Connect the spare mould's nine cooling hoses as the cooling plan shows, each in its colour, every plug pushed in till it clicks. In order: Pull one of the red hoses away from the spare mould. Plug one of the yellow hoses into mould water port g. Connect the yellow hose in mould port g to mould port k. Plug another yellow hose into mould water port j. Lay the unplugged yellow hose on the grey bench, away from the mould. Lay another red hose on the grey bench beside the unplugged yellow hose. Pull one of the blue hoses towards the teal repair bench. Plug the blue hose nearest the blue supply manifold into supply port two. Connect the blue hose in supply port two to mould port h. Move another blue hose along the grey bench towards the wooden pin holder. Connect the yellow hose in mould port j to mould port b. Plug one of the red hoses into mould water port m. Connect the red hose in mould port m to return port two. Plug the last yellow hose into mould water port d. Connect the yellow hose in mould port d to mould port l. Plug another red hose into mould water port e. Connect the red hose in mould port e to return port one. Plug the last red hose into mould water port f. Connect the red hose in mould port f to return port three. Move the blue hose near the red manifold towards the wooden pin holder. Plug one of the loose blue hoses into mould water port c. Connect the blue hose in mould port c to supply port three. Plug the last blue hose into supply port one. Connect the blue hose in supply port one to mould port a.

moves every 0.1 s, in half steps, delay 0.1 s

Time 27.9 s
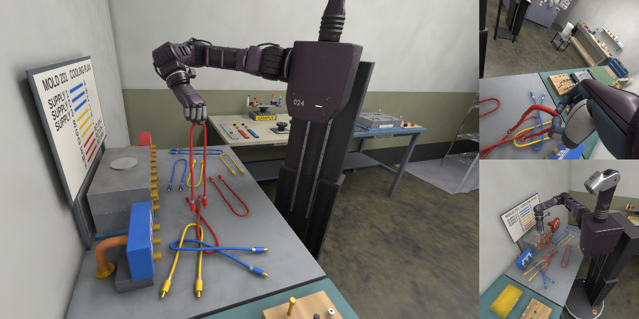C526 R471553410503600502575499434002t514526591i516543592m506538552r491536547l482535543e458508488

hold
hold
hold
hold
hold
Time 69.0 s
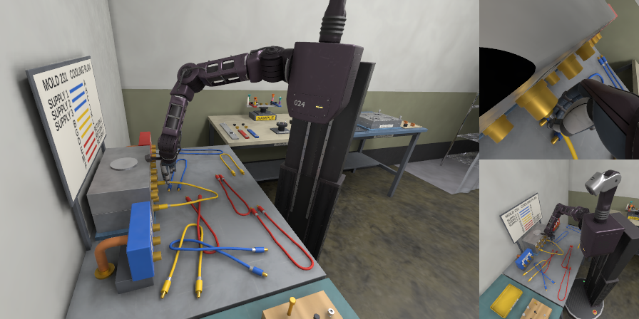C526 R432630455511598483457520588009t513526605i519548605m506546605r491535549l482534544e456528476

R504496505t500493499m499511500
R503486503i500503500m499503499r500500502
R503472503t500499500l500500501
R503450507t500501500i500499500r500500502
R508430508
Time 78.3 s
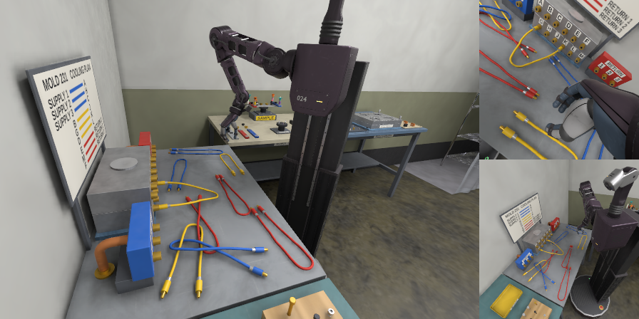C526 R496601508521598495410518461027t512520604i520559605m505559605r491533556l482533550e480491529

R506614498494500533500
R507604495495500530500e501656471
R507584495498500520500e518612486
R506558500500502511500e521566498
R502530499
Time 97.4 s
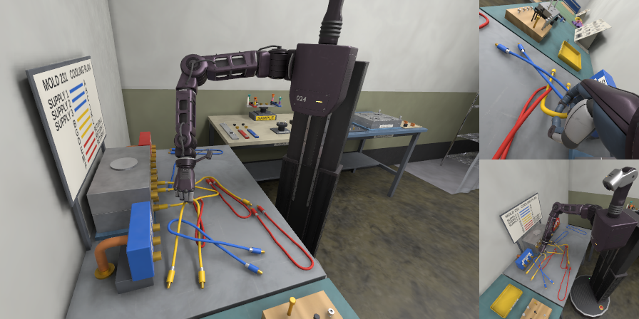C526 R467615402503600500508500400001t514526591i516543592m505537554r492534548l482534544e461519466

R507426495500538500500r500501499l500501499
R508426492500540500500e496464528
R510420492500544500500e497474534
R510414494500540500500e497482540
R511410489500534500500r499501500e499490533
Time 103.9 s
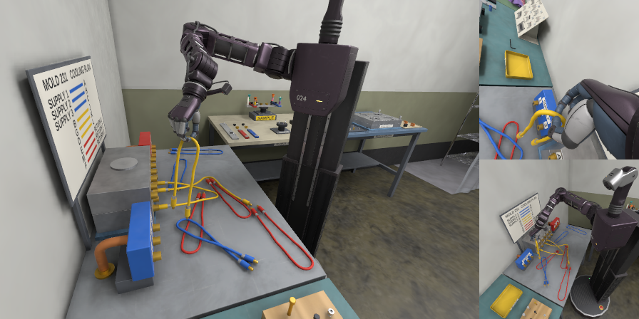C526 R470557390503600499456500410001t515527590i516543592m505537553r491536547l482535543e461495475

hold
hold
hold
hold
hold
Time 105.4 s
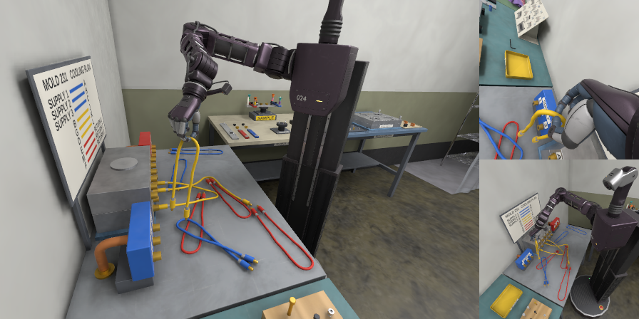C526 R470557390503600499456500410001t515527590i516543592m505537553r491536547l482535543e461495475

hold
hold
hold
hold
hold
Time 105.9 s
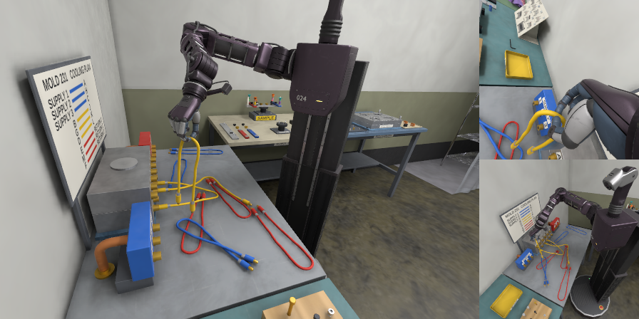C526 R470557390503600499456500410001t515527590i516543592m505537553r491536547l482535543e461495475

hold
hold
hold
hold
hold
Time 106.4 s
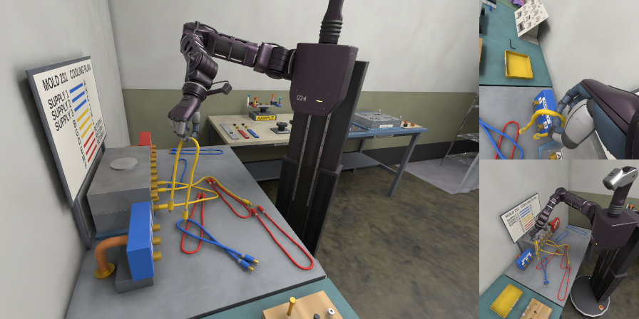C526 R470557390503600499456500410001t515527590i516543592m505537553r491536547l482535543e461495475

hold
hold
hold
hold
hold
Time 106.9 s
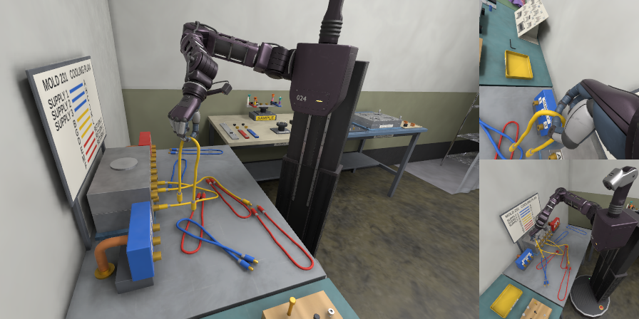C526 R470557390503600499456500410001t515527590i516543592m505537553r491536547l482535543e461495475

hold
hold
hold
hold
hold
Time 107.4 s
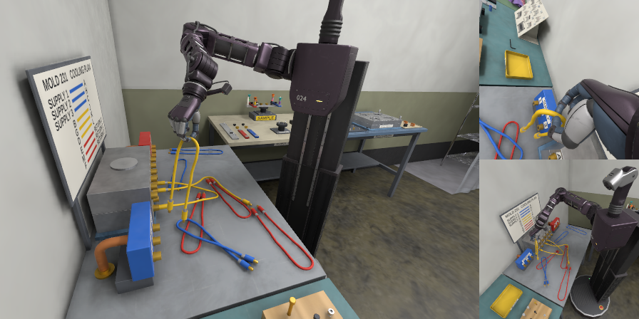C526 R470557390503600499456500410001t515527590i516543592m505537553r491536547l482535543e461495475

hold
hold
hold
hold
hold
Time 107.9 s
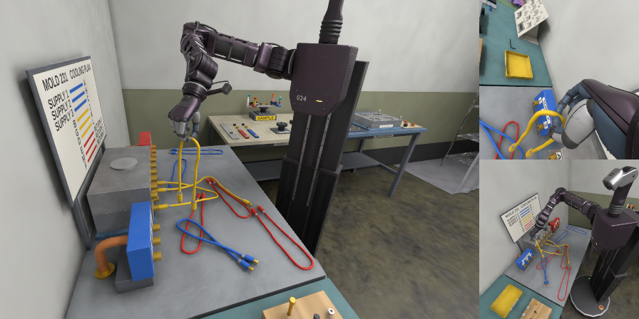C526 R470557390503600499456500410001t515527590i516543592m505537553r491536547l482535543e461495475

hold
hold
hold
hold
hold
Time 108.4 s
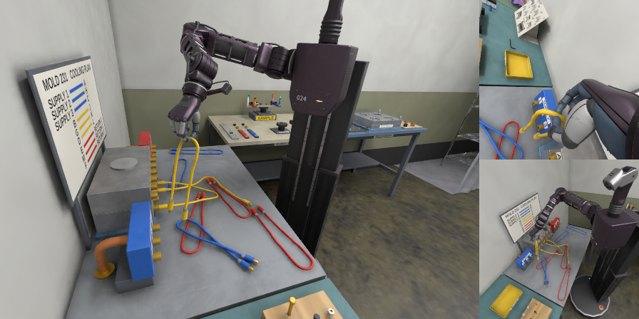C526 R470557390503600499456500410001t515527590i516543592m505537553r491536547l482535543e461495475

hold
hold
hold
R503494503499498498500
R506488508498498494500e501494517
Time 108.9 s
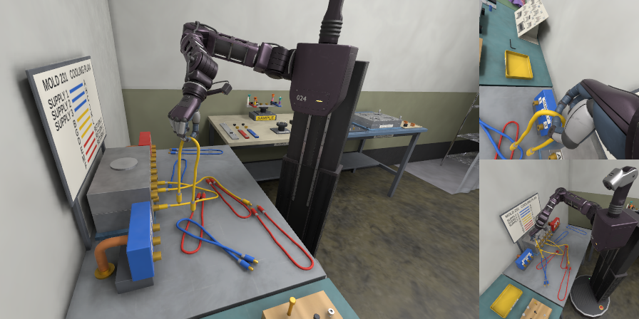C526 R470557390503600499456500410001t515527590i516543592m505537553r491536547l482535543e461495475

R508482518494496492500e500496532
R509478531494492490500
R511474543491490489500
R512472556488486488500
R513472568488482486500
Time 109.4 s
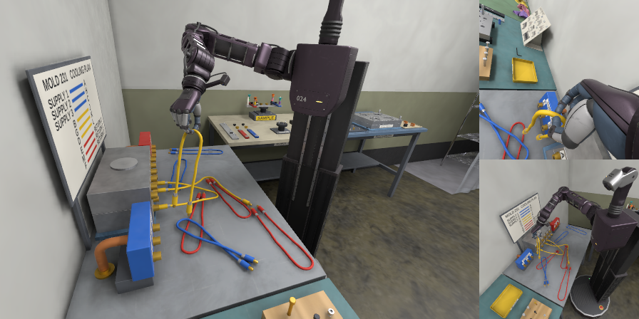C526 R471553396511599494461499408001t515527590i516543592m505537553r491536547l482535543e461495485

R513474579489480485500
R512474590491476484500
R507474601494472485500
R503478611496468486500
R499482617502466488500
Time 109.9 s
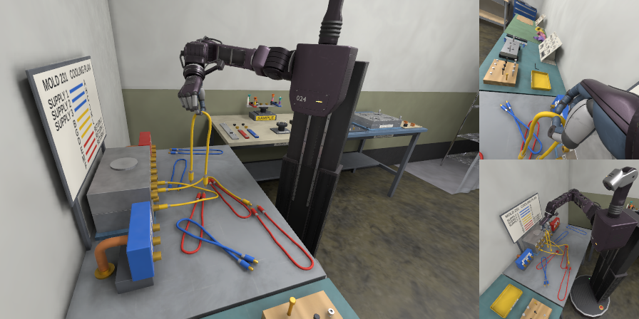C526 R474546418526596488479493403001t515526590i516543592m505537553r491536547l482535543e467507513

R495488619507466491500
R496494614510468494500
R496498595511474495500
R497500571512480497500
R499500555511482500500e517498519
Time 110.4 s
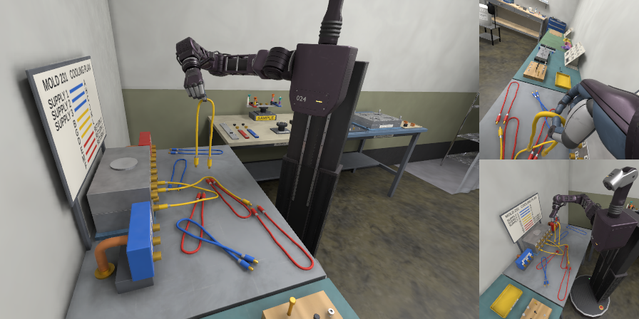C526 R473543448534594499505497400001t515526590i516543592m505537553r491536547l482535543e479520530

R499500555511484500500e519478525
R502502556513486499500e520454528
R505502554512486497500
R506500556512486497500
R508500555512486497500e525424518
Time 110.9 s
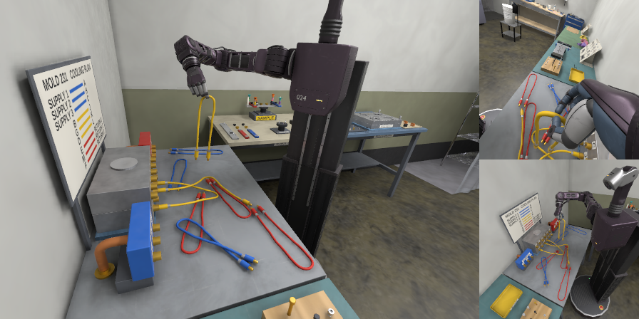C526 R473544464535593512519506402002t515526590i516543592m505537553r491536547l482535543e484513537

R517502567514482496500e534406518
R532504586517480493500e546396516
R544508594518480490500e550404512
R551514591516480491500e551422509
R555524581512482493500e544434501
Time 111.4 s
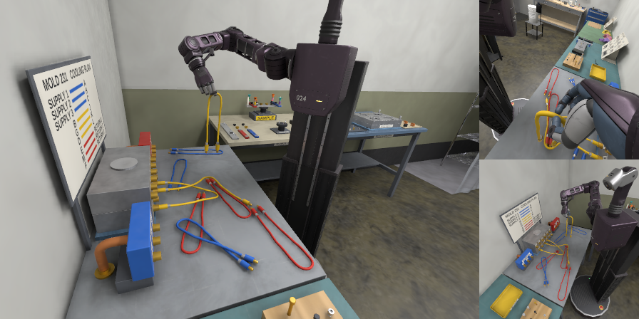C526 R479545485536589529535516408002t515526590i516543592m505537553r491536547l482535543e495490542

R555532570510484492500e536436492
R551538555508488494500e521444483
R548542543506490498500e513458484
R542548532500490500500e504486494
R534556525497492503500
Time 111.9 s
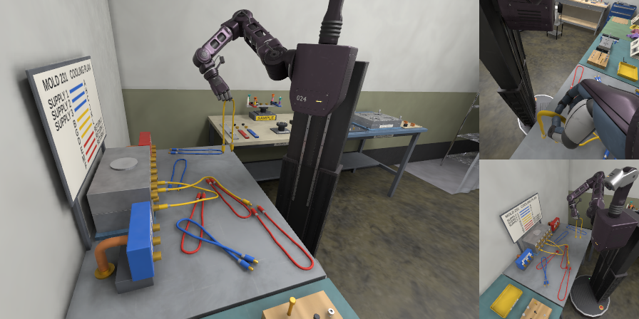C526 R493553503536584540548521415002t515526590i516543592m505537553r491536547l482535543e503474540

R526562511496494506500
R521566498493494509500
R519566483489496511500
R518564471487498510500
R524562460486498508500
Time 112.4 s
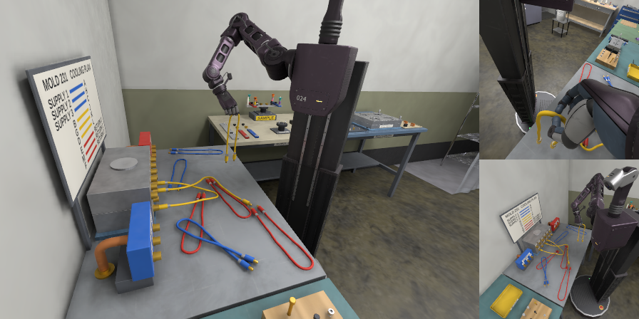C526 R499570505528588537551519416002t515526590i516543592m505537553r491536547l482535543e500479541

R527562450485498506500
R532562441485498506500
R535564433483498507500
R539566427483498507500
R543568421483498507500
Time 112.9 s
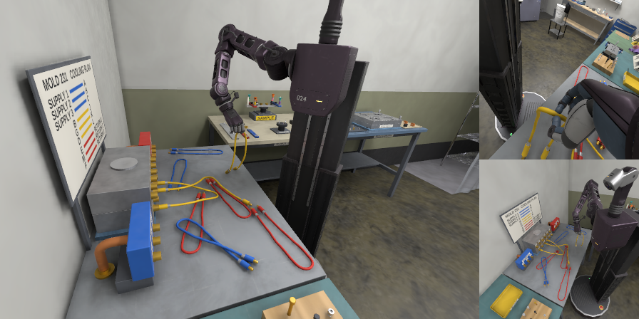C526 R506588492522594525552510415002t515526590i516543592m505537553r491536547l482535543e488492537

R542562424483500507500
R538554434485500506500
R534548442488500507500
R532548446490500508500
R529550449492500508500
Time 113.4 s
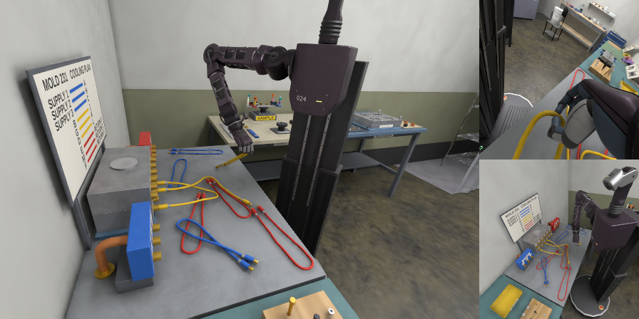C526 R516604474517598513553502415002t515526590i516543592m505537553r491536547l482535543e474512525

R526552452493500509500
R528560452491500510500e499582466
R530570446491502510500e514598472
R532576448492502512500e523600473
R528570452494500511500e525586472
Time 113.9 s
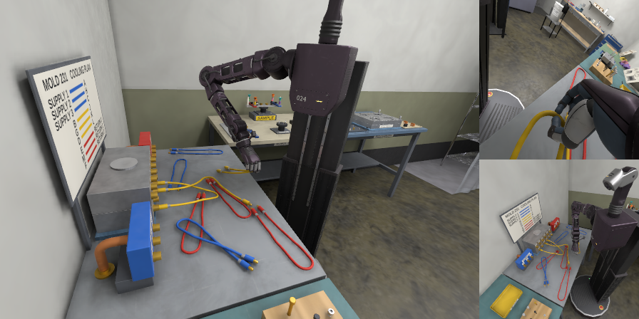C526 R523620460510599506553500415002t515526590i516543592m505537553r491536547l482535543e472535515

R522562458495500509500e526570474
R518554466
R513546475497500503500
R509538481
R507528486
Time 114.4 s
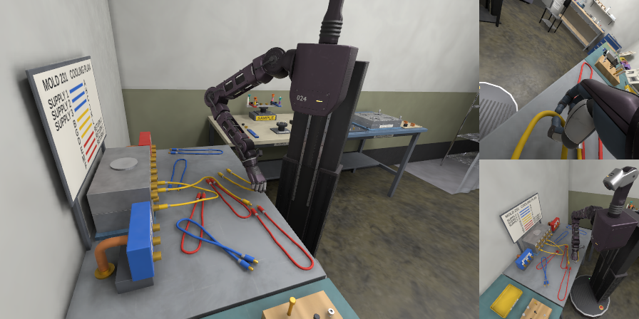C526 R529636450504600502552500415002t515526590i516543592m505537553r491536547l482535543e478553508

R505516491
R504510494
hold
R502500499
hold
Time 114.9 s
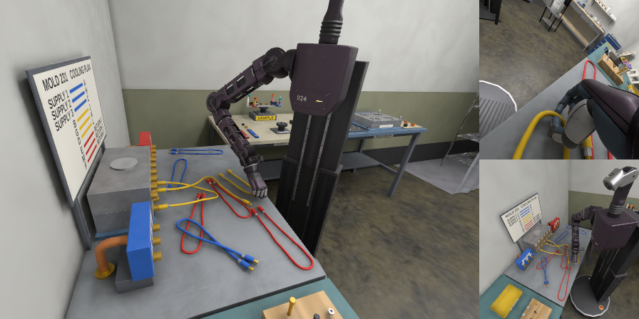C526 R530641448503600502552500415002t515526590i516543592m505537553r491536547l482535543e480557506

hold
hold
Rt501510496i502490493l500500501
Rt500504498i500500497m500499504r500500502l500500502
Rt500496501i499511499m500501506r501497505l501498505
R504498498t499494500i498515499m500499508r500498507l501498506
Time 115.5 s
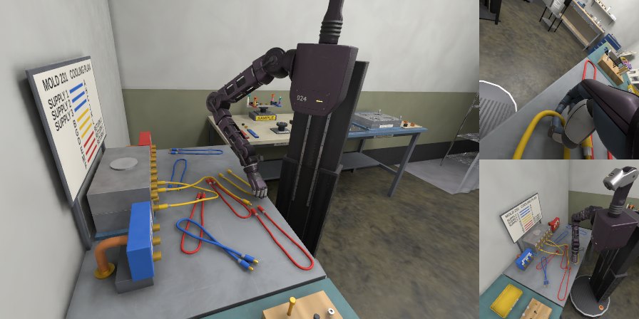C526 R530641448503600502552500415002t514527590i516545592m505537555r491536548l481535544e480557506

Rt499492501i498515500m500500505
R501496497t500496500i499507500m500499504r500500504l500499503
R501486497m500500502
R498472496t500501500
R488450486501504502500t500504499i500496499m500500499r500500499l500500499
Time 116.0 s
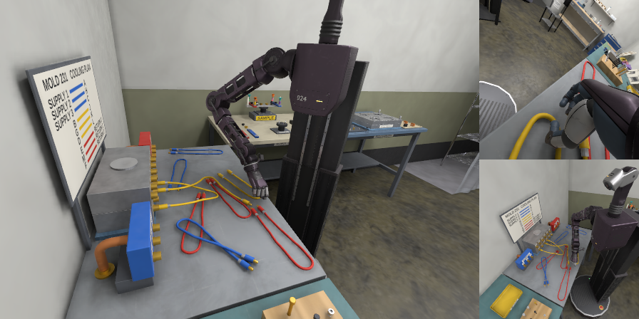C526 R530639448503600501552500415016t514520591i514559591m505536562r492534555l482532550e480556506

R474434470503510501500t500502500i500497500m500501500r500499500l500501500
R455434445505518502500t500503499i500497499m500500499r500500499
R438444424505524502500t500499500i500501500m500500501r500500501l500500501
R426464410503528501500t500502499i500497499m500500499r500501500l501500500
R421484405500530500500t500499501i500501501m500500501r500500501
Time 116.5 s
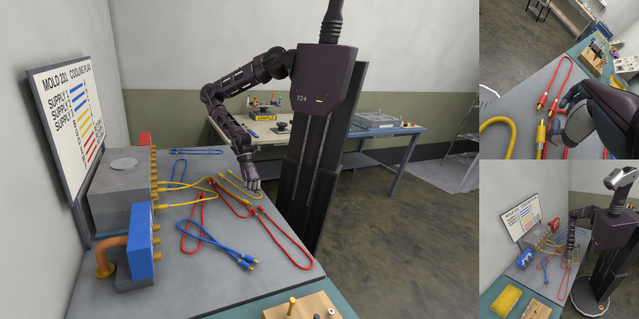C526 R518623435502600504539503408012t514523590i514557591m505537562r492534555l482533550e473548503

R419494404500530500500t500503499i500497499m500500499r500500499
R419498404500532500500t500499501i500501501m500500501r500499500
R419500404499532503500t500499500e493506442
R419500404499532503500r500500501
R419498404498532501500
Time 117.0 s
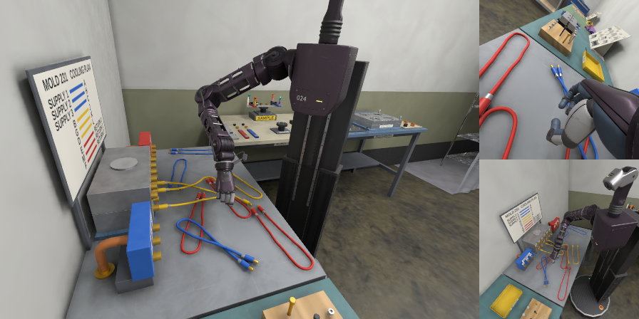C526 R496622410503600503512503401011t514523590i515556591m505537562r492533555l483533550e470549489

R421500405498530501500
R421502405499530503500
R424504410499530503500
R431516418497528503500
R441532431496522502500
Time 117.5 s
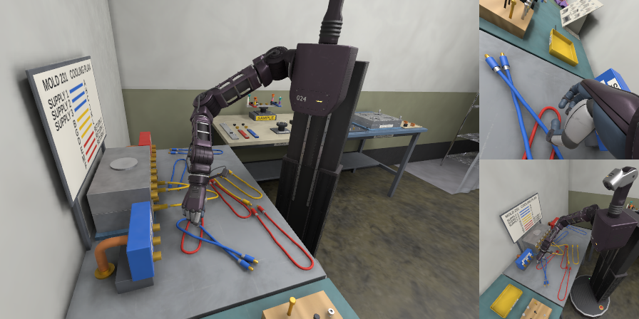C526 R475623385505600502484502401012t514522590i515556592m505537562r492534556l483533550e472552470

R458538450496516502500
R474536470497512503500
R488522488
R499508498
hold
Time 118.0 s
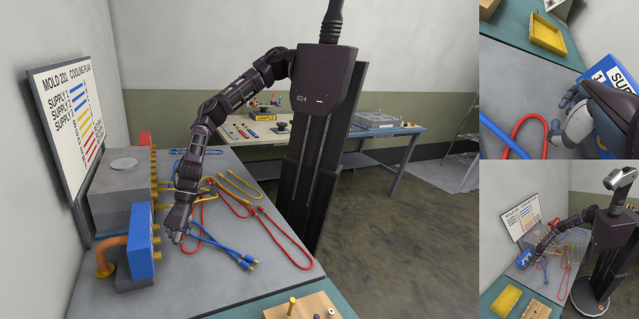C526 R466631375504600499473500404012t514522590i515556592m505537562r492534556l483533550e479556457

hold
hold
hold
R511520495500486500500
R520538490500474500500
R519542488500474500500
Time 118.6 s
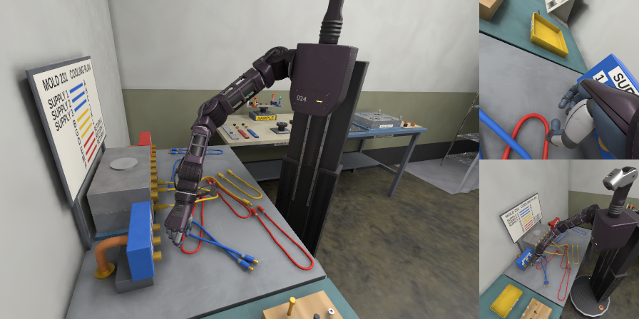C526 R467633375504600499477500403012t514522590i515556592m505537562r492534556l483533550e479556455

R514540492498482501500
R509536496499490503500
R506528500
R503516501500498500500
R503506501
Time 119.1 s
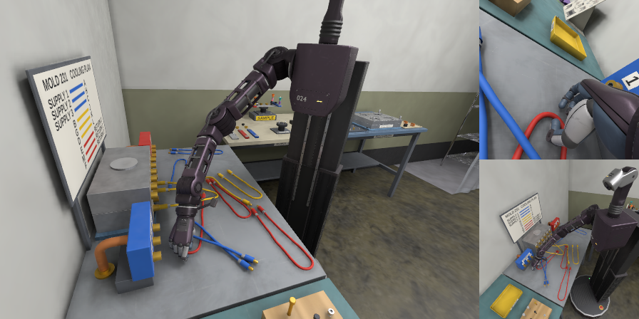C526 R470643373503600500491500400012t514522590i515556592m505537562r492534556l483533550e488560447

hold
hold
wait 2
Rt500505500i500495500
hold
Ri501495500
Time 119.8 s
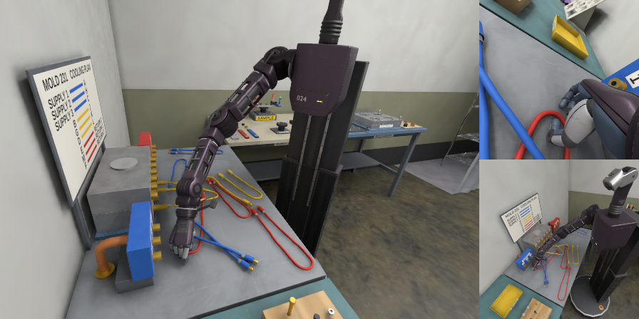C526 R470644373504600499491500400011t514523590i515556592m505537562r492534556l483533550e489561446

Ri501495500
Ri501495500
Rt500496500i500495500
Ri500495500
Ri500495499
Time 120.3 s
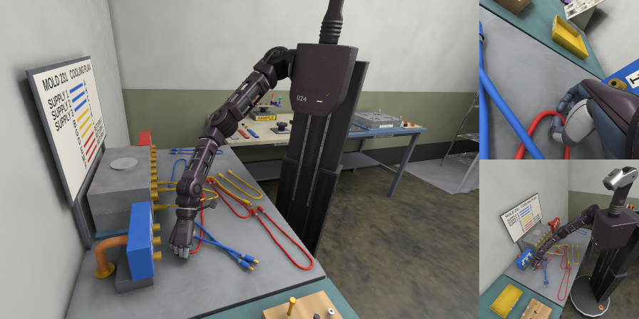C526 R470644373504600499491500400003t514527590i516547592m505537562r492534556l483533550e489561446

Ri501495499
Ri501495499
Ri501496499
Rt500502500i500499499
Rt501507498i501495497m500500498r500500498l500500499
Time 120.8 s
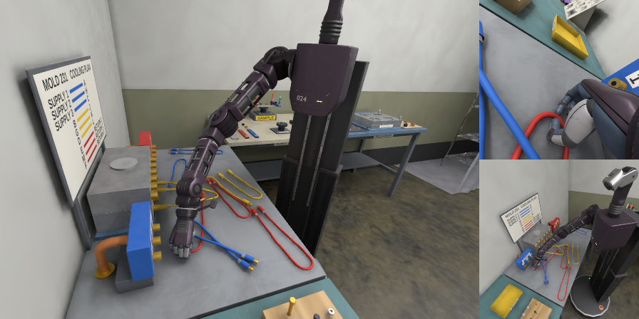C526 R470644373504600499491500400004t514523590i516542592m505537562r492534556l483533550e489561446

Rt501511496i501492494m500500497l500500498
R502492499t501511495i501490493r500500497
R502480499t502511495i501489492m500500497l500500498
R508464492m500500497r500500498l500500498e464472513
R518454482r500500498
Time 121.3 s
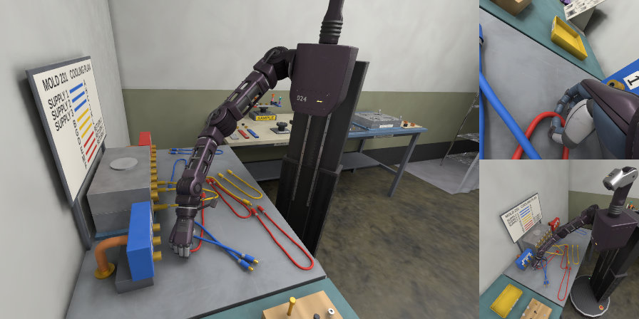C526 R470642373504600499491500400001t514526591i517542592m505537559r492534553l482533548e487560447

R526446474t502511495m500500497r500500498l501500498
R531440470r500500498
R529430471m500500498r500500498l500500498
R524418475m500500498r500500498
R516408482m500500498r500501498l500500498
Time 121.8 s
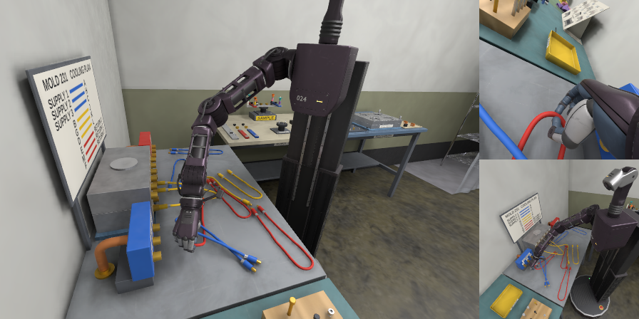C526 R475627366503600499491500400002t514526591i516542592m506537555r492533550l483533545e480551448

R511400491l500501499
R507394497m500501499
R506388498m500501499r499501499e467444514
R504388498l500501499e471442508
R504388500
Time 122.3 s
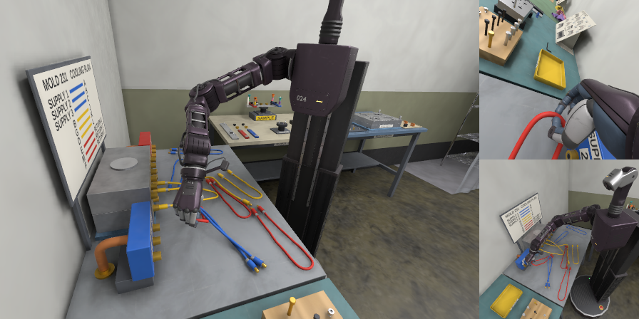C526 R477601363503600499491499400002t514526591i516542592m506538553r492534548l482534544e471540451

R503388503r500501499
R502386504
R501402523r500501499
R499426555
R496450580
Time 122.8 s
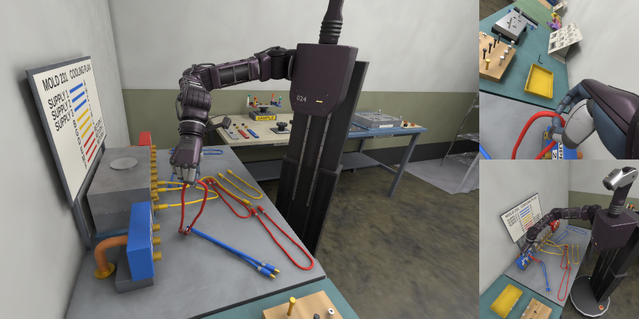C526 R477572365503600499491499400002t514526591i516542592m506538553r492536547l482535543e465526455

R493472587e477476581
R495470571502500499500t502512494
R501448539
R503436512
R504442500
